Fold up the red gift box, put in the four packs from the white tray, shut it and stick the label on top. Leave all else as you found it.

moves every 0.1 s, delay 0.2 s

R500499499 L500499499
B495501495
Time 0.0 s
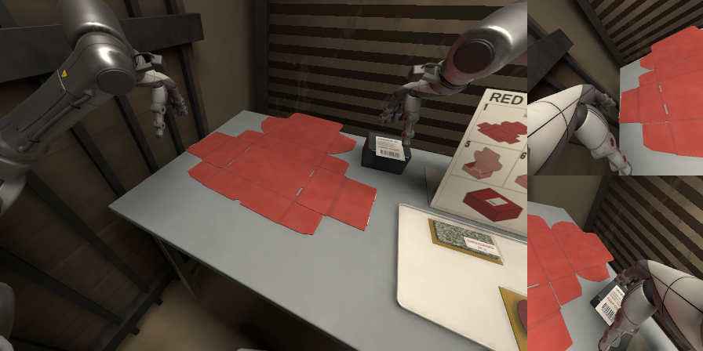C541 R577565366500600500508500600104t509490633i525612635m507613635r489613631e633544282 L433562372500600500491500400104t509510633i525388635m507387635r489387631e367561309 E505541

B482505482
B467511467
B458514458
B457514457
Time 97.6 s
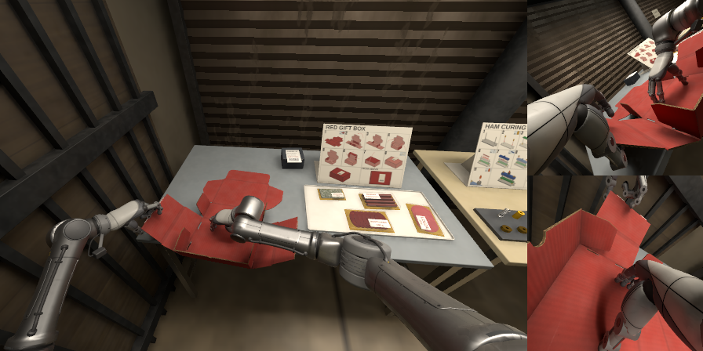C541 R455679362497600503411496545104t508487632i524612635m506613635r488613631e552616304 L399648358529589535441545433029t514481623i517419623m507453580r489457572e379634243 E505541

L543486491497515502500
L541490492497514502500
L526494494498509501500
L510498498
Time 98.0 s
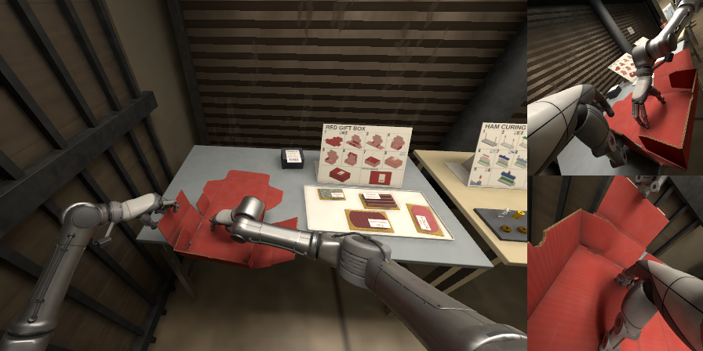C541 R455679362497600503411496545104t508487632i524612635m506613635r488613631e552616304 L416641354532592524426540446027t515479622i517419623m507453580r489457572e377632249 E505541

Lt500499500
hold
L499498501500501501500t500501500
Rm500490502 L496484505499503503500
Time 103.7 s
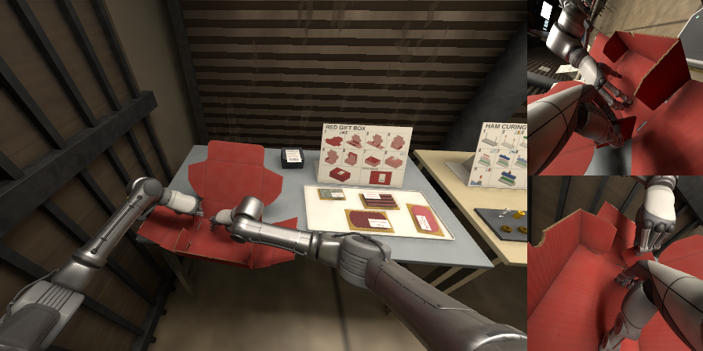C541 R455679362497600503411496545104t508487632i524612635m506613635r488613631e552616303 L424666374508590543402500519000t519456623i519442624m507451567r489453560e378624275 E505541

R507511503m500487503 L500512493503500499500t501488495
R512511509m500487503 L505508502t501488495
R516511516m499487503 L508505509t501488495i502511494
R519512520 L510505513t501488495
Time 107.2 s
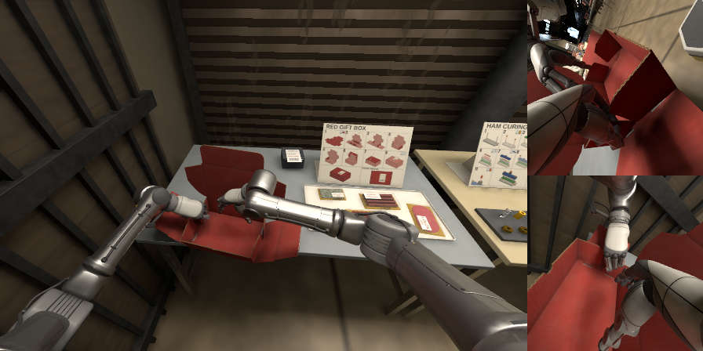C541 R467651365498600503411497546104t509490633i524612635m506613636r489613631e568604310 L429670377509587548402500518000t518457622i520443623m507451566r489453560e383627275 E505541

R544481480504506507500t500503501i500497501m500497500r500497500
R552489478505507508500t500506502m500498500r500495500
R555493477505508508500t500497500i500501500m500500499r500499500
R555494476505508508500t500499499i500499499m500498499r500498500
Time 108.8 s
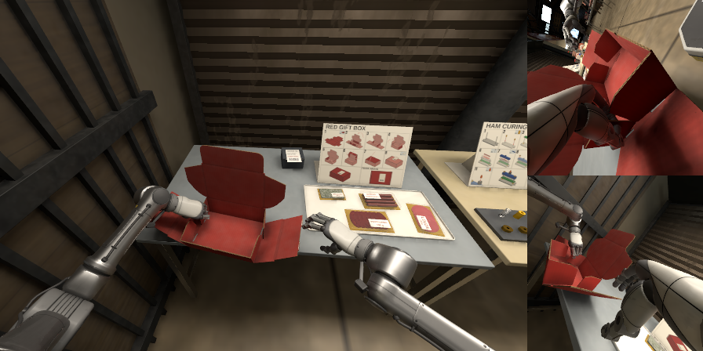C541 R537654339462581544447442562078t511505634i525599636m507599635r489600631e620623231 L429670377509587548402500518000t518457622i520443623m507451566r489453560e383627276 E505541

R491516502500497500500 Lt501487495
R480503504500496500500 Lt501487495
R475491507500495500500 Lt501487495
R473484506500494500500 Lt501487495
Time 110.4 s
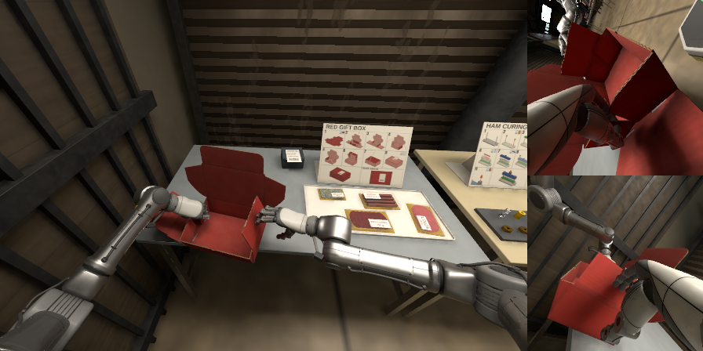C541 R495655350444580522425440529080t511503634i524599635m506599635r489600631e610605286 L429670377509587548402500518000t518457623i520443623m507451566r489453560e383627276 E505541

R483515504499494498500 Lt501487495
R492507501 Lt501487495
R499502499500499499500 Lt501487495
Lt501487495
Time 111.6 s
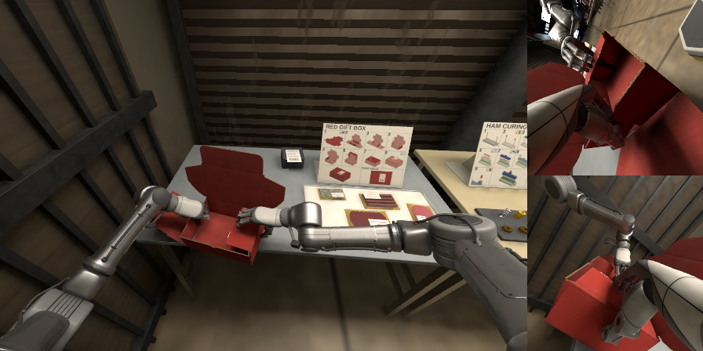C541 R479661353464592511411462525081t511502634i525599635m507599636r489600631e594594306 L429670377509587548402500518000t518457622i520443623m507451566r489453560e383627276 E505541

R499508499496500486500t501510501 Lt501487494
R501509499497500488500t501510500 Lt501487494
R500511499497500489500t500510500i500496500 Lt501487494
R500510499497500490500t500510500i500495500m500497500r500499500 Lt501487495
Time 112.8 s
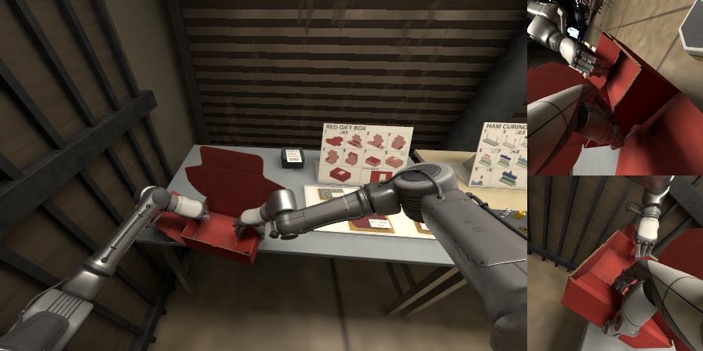C541 R481669352501600500404501528062t512513634i525591636m507592635r489589631e578576320 L429671377509587548402500518000t518457622i520443623m507451566r489453560e383627275 E505541

R504503498500500498500t499505499i500495499r500497500 Lt501487495
R504504498t499505499i500495499m500497499r500497500 Lt501487494
R504503498500500499500t498504499i500494499m500496499r500497500 Lt501487494
R504503498499500499500t498504500i500494500m500496500r500497500 Lt501487495
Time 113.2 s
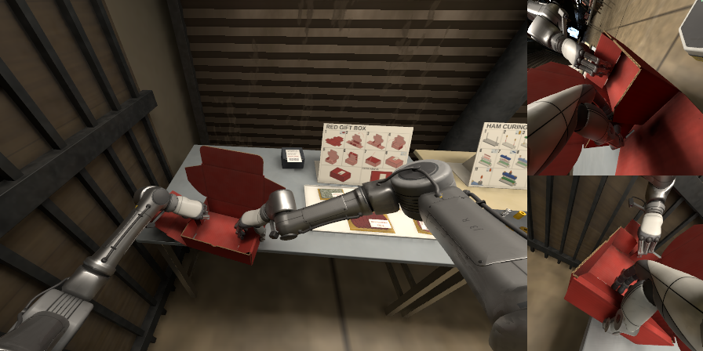C541 R482671352504600499404504528055t513517634i525588635m507590635r489585631e577576320 L429671377509587548402500518000t518457623i520443623m507451566r489453560e383627275 E505541

R504503498499500498500t500505500m500497500r500497500 Lt501487495
R505503498t500505500i499495500m500497500r500497500 Lt501487495
R506503497500500498500t500505500i499495500m500497500r500496500 Lt501487495
R507503497500500498500i500494500m500496500 Lt501487495i502510495
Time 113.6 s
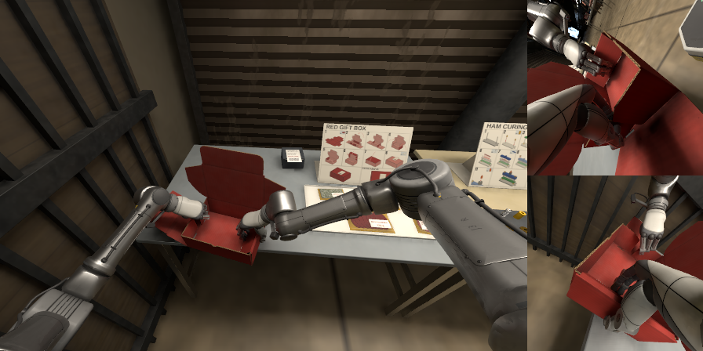C541 R484672351506600498404506528047t514522634i525585635m507586635r489582631e577575321 L429671377509587548402500518000t518457623i520443623m507451566r489453560e383627275 E505541

Rt500503499i500494499m500496500r500499500 Lt501488494
Rt500503499i500494499m500496500r500499500 Lt501488494
Rt500503500i500494500r500499500 Lt501488494i502510494
Rt500502500i500495500m500497500 Lt501488495
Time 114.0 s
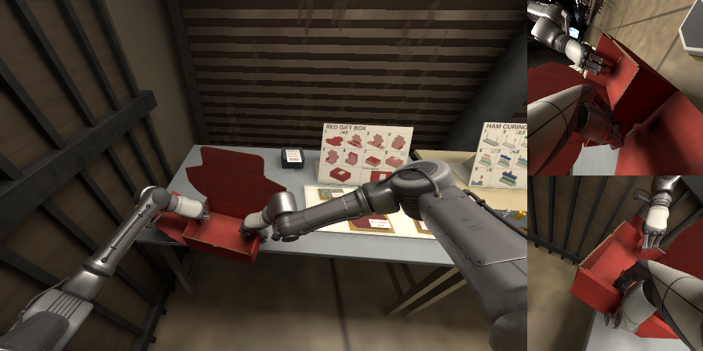C541 R485673351508600498404508528039t515526633i525581635m507582635r489580631e577575321 L429671377509587548402500518000t518457622i520443624m507451566r489453560e383627275 E505541

Rt500503500i500495500m500497500r500499500 Lt501488495
Rt500505499i499494499m500497500r500499500 L501499499500500500500t501488495
Rt500507499i499494499m500497500r500498500 Lt501488495
Rt500509498i499493499m500496499 Lt501488495
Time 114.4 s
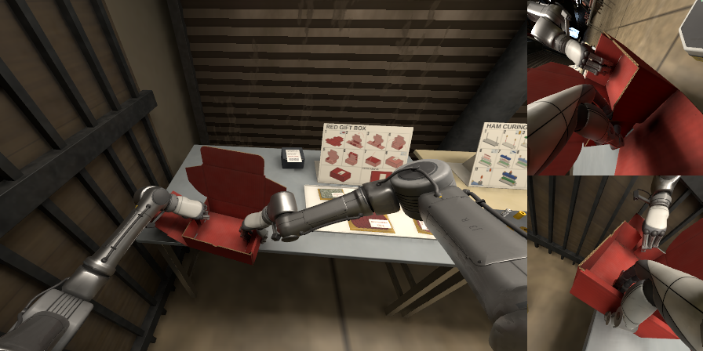C541 R485673351508600498404508528035t515527634i525578635m507579635r489579631e577575321 L429670377509587549402500518000t518457622i520443623m507451566r489453560e383627275 E505541

Rt500510498r500498500 Lt501488495
Rt500511498i500493499m500497499r500498500 Lt501488494
Rt500511498i500493499m500497500 Lt501488494
Rt500512497i500492498m500496499r500498500 Lt501488494
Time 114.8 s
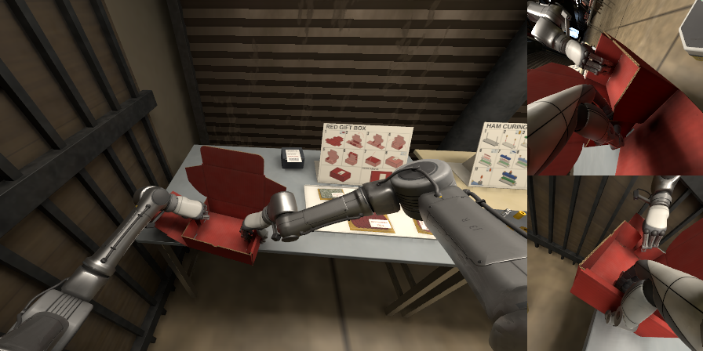C541 R485673351508600498404508528029t515530633i524575635m507576635r489576631e577575320 L429670377509587549402500518000t518457622i520443623m507451566r489453560e383627275 E505541

Rt500513496i499492498m500496499r500498499 Lt501487495
R501498498t500513496i499492498m500496499r500498499 Lt501487495
R502497497t500513496i499492498r500498500 Lt501487495
Rt500514496i499491498m500496500 Lt501487494
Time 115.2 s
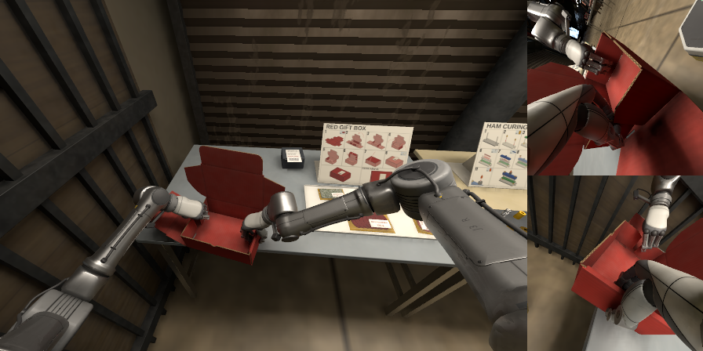C541 R485673351508600498404508528023t516534633i524572635m507573634r489574631e577575320 L429670377509587549402500518000t518457623i520443623m507451566r489453560e383627275 E505541

R502499498t500515496i499490498m500495499 Lt501487494
R503499498501500504500t500516495i499488497r500498500 Lt501488494
R505498498502500508500t500518494i499487496m500493498r500497499 Lt501488494
R506498497503500510500t500519494i499486496 Lt501488495
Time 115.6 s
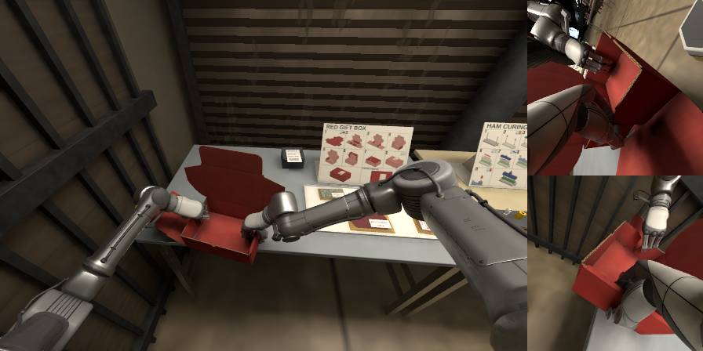C541 R486673350506600499404506528021t516535633i524572635m507573635r489572631e579576319 L429670377509587549402500518000t518457622i520443623m507451566r489453560e383627275 E505541

R505498497503500510500t500519494i499485496m499492498 Lt501488495
R504499498502500510500t499518494i499485496r500498500 Lt501488495
R504498498502500510500t499518493i498485495m500492497r500498500 Lt501488495
R503498498503500509500t499519493i498484495m500492497 Lt501488495
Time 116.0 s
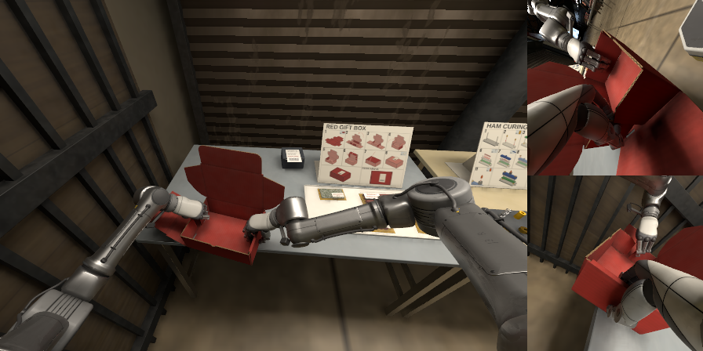C541 R487672350492600502404491528014t517539632i525569635m506570635r489571630e588584314 L429670377509587548402500518000t518457622i520443623m507451566r489453560e383627275 E505541

R502498498503500509500t499519493m500492497r500498500 Lt501488495
R502498498502500509500t498518493i498484495m499492497r500498500 Lt501488495
R502498499502500508500t498518492i498485494m500493497r500498500 Lt501488495
Rt498519492i498485494m500493497r500497499 Lt501488495
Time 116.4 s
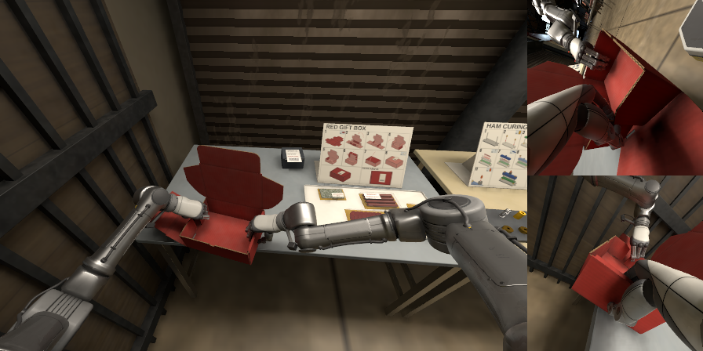C541 R487671350479598506406478527004t518544631i525565634m506565633r489568631e594590308 L429670377509587548402500518000t518457622i520443624m507451566r489453560e383627275 E505541

R500499499501500502500t498520492i498484494m500492498 Lt501488495
Rt498521490i497483493m499492497r500497500 Lt501488495
Rt498523489i497483493 Lt501488495
R501500499t498524489i497482493m500492496 Lt501488495
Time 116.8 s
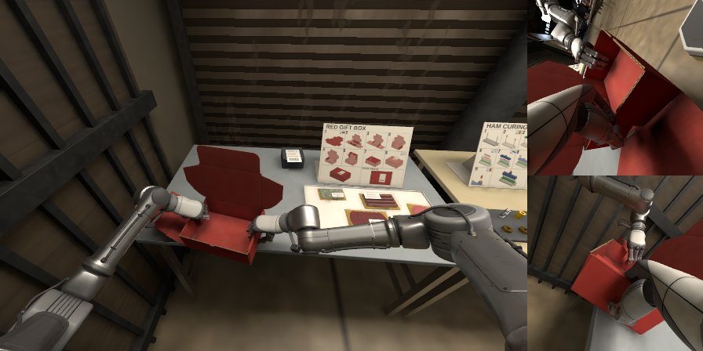C541 R487671350475597507407474527004t518544631i524564634m506564634r489566630e595593306 L429670377509587548402500518000t518457622i520443623m507451566r489453560e383627275 E505541

R501503499501500503500t497522490i498483493r500497499 Lt501488495
R501507499501500505500t496520491i498484494m500493497 Lt501488495
R501509499502500506500t496519492i498486494 Lt501488495
R501509499502500507500t495518492m499494497 Lt501487494
R502511499502500506500t495517493 Lt501487494
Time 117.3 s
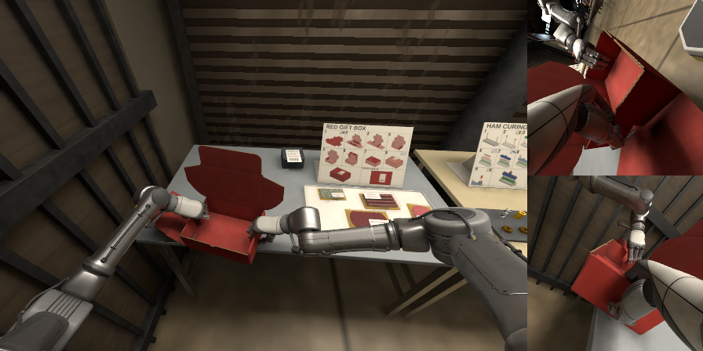C541 R487674350472596508408471527004t518544631i524563635m507564634r489565631e596596304 L429670377509587549402500518000t518457623i520443623m507451566r489453560e383627275 E505541

R503514498502500506500t494517493i499487495m500495498r500498500 Lt502487494
R503514498t501520492 Lt502487494
Rt501520493 Lt502487494
Rt501519493i498487496r500497499 Lt502487494
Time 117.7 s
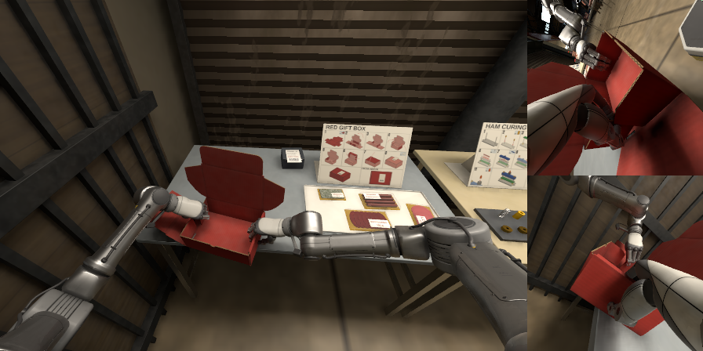C541 R487674351466593510410464526004t518543631i524564634m507563633r489565631e596599303 L429670377509587549402500518000t518457623i520443623m507450566r489453560e383627276 E505541

Rt501519493 Lt502487494
R502514498t501516494i498489497m499497499 Lt502487494
R502516499t500512496i499491497m499498499r500498500 Lt502487494
R502518499t500509498i499492498m500499500r500499500 Lt502487494
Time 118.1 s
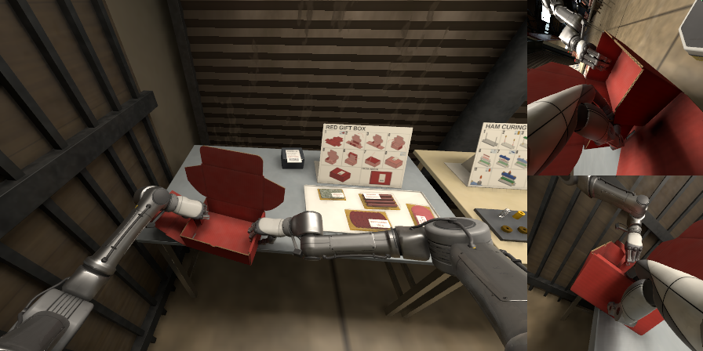C541 R487674351467594510410465526004t518543631i524564634m507564634r489565631e596599303 L429670377509587549402500518000t518457622i520443623m507450566r489453560e383627276 E505541

R502520499t500507499i500493499 Lt502487494
R502522499t499505500i500494499m500499500 Lt502487494
Rt500506499 Lt502487494
R503519498t500506499i499494499
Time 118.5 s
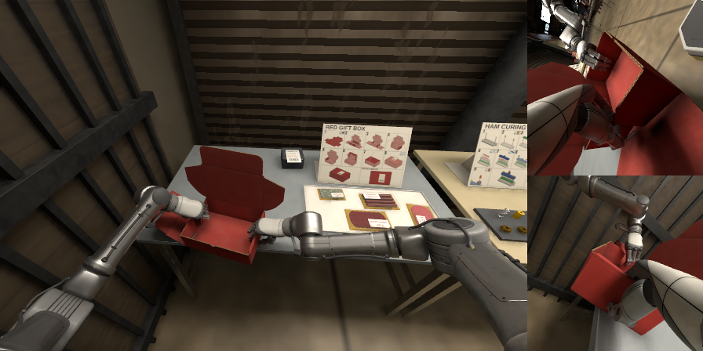C541 R487675351466593510410464526007t517541632i525566635m507564634r489565631e596600303 L429670378509587549402500518000t518457622i520443623m507450566r489453560e383627277 E505541

Rt500506498m500501500
Rt500506499
R504516498t500504499i499495499 Lt502484493i502513492m500501502
R503513497t500501500i500498500m500499500 Lt503479490i504518489
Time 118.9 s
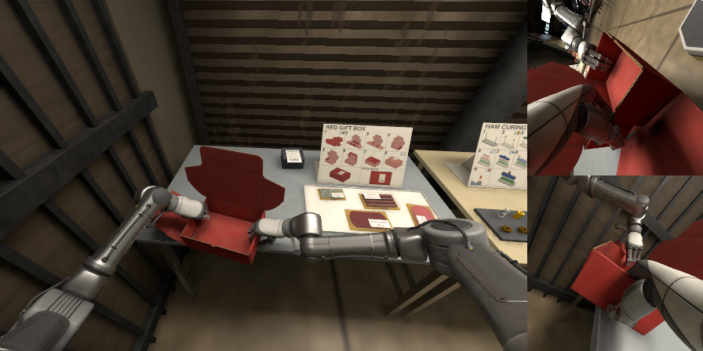C541 R487676351466593510410464526010t517539632i525567635m506564634r489564631e595600303 L429670378509587549402500518000t518457622i520443623m507450566r489453560e383627277 E505541

R503509497500500501500t500501500i500500499 Lt503478489i503518487
R502505496t500500499i500500499m500501500r500501500 Lt503478489i502519488
R501501496501500500500t500500499r500502500 Lt503478489i504518488
R499499497499500495500i500500501m500502500r500502500 Lt503478489m500500501
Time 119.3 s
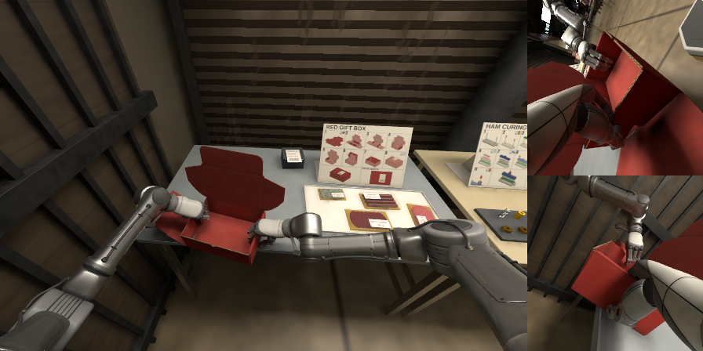C541 R487676350466594509410465527012t517538633i525569635m506563634r489564631e596600302 L429670377509587549402500518000t518457623i520444623m507451566r489453560e383627276 E505541

R498497498498500490500t500498500i500502500m500503500r500504500 Lt502484493i503513492
R497495499497500487500i500503500m500503500r500503500 Lt501495498i501504498
R497494499496500486500t499496502i500498500m500500501r500498500 Lt500501500i500499500
R499495499496500487500t500500502m500498501
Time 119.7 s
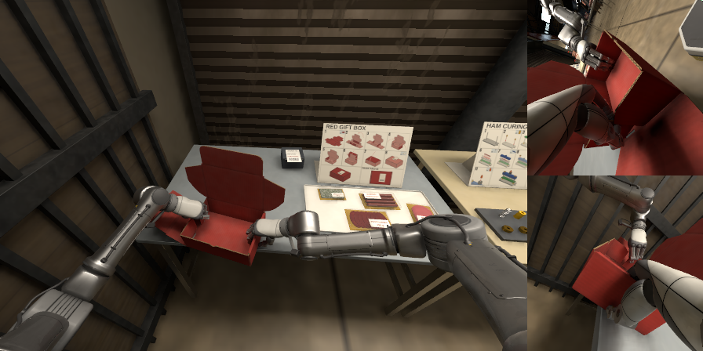C541 R486676349476597507407475527016t516536632i525570635m506567634r489568631e593594307 L429670377509587549402500518000t518457623i520444623m507451566r489453560e383627275 E505541

R500497499497500490500i500496500m500497501r500496500 Lt500501500
R500498499499500494500t501504500i500495500m500496500r500496500 Li500500499
Rt501504500m500496500r500496500 Lt500503499i500497499
R501500499500500500500t501504500i500495500m500495500r500496500 Lt499507499i499492500m500502504r500502503
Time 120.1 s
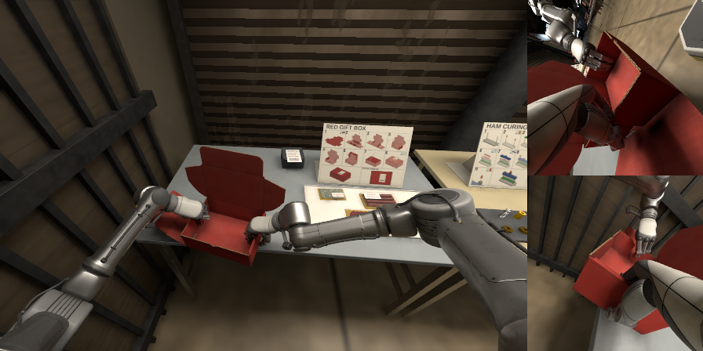C541 R486674349492600502404492528014t516535634i525567635m506565635r489564631e587586313 L429670376509587548402500518000t518459623i519442624m507451567r489453560e383627275 E505541

Rt500499500i500495500m500496500r500496500 L501498499t500502500i500497501m500502505r500502505
Ri500495500m500501500r500501500 L500495498t499502500i499497500m500502507r500501505
Ri500495500m500501500 L498488496t499504500i499496500m500500511r500501506
R501501499t500503500i500499500m500499500r499500500 L496470491t499508500i499492500m500500508r500501505
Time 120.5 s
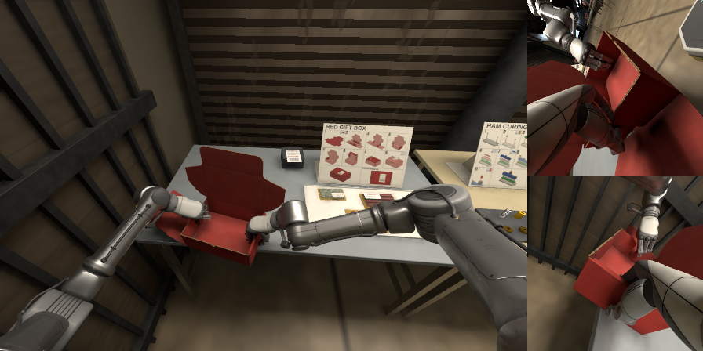C541 R486674349493600502404493528008t516536634i525561636m506560635r489560631e587586313 L429670376509587548402500518003t517464622i519437624m507453571r489455564e383627275 E505541

Rt501515496i498493497m500495498 L494454487t499510500i499490500m500500503r500501504
R501500498t503526491i497488494m500492497r500497499 L493449486t498510500i498489500m500500501
R502500498t503530487i497483492m500491496r500496498 L492451487499498499500t500501500i500499500r500500501
R505499500t503529487 L492460489498496497500t500501500i500499500r500500501
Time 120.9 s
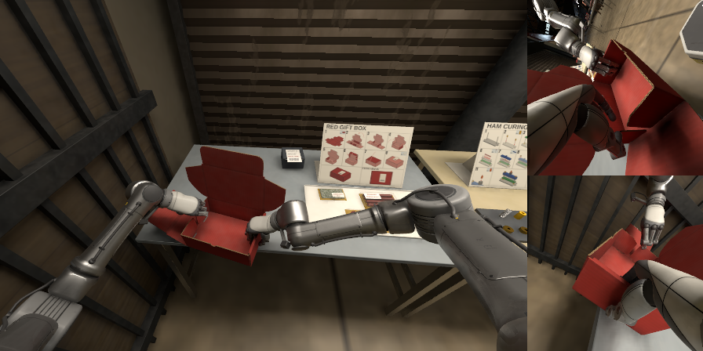C541 R487675349493600502404493528005t517538634i525559636m506560635r488560631e587586313 L427656373509587549402500518017t516472622i518427624m507453579r489456570e376623273 E505541

R511499502500499500500t503529487i497482492m499490495r500497499 L492469492497493495500t500502500i500498500e494496498
R516499503500498500500t503529487 L493480495495490493500t499507500i499493500
R520499504500498500500t503529487 L494488498494488491500t500502500i500499500
R522500504500498500500t503529487i493484493 L494493499493486491500t500503500i500498500
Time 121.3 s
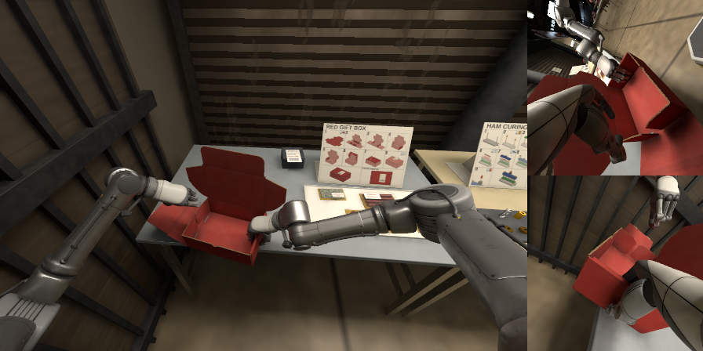C541 R490675350493600502404493527003t517539634i528558635m507559635r488560631e589583314 L423641369510588546401505510022t515476622i517423624m507453580r489456571e372620270 E505541

R522499505500498500500t503530487m499490496r500496498 L494495499493485491500t500502500i500498500
R522499504500498500500t503529487r500495498 L493496499494485490500t499506503i499494502
R522499504500498500500t503529487i498482492r500497499 L493496500494485490500t500501500i500499500
R522500504500498500500t503529487i499481491 L493496499494485491500t499503502i499497502
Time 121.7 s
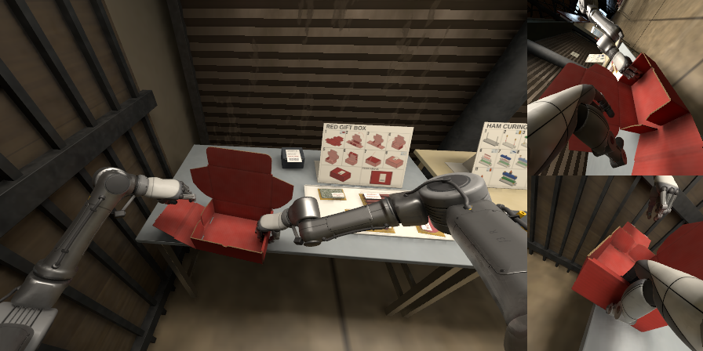C541 R498675352493600502403493524003t517540634i523560635m506559635r488559630e592576315 L421638368513591539402519489028t515480623i517419624m507453580r489456571e373622267 E505541

R522500504500498500500t503529487 L493495499494485491500t500503502i500497502
R522500504500498500500t502529487 L493495499494485490500t498508506i500494506
R522500504500498500500t502529487 L493496499493486490500t499503503i500498501
R522500504500498500500t502529487m500491495 L494496499493486491500t499503503i500497503
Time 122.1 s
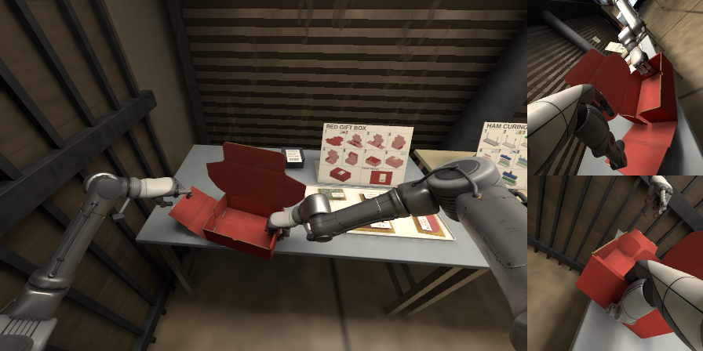C541 R507675354493600502403492521003t517540634i521560635m506559635r488558630e592567317 L417637369518592534411530465035t514484626i516414627m507453580r489456571e374625263 E505541

R522500504499498499500t502529487 L494495499494485491500t500499500i500499501e510509495
R522499504499498499500t502529487 L493495499494485491500t499505504i500496505
R520499504500498499500t501528487 L494496499494487492500t498507504i500494505
R512499501t501529487 L497497499497492495500t498509503i500491504
